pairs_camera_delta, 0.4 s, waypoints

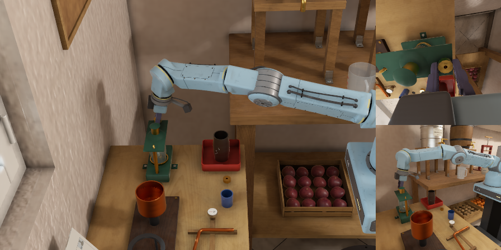R -103 -15 1722, -16 75 64, -3 -65 76, 25. Camera 1224, -6 -78 -62

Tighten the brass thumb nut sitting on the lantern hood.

position x=-8 y=-2 z=+1 rotation rx=-2.1 ry=+30.1 rz=+30.6 grip=-10
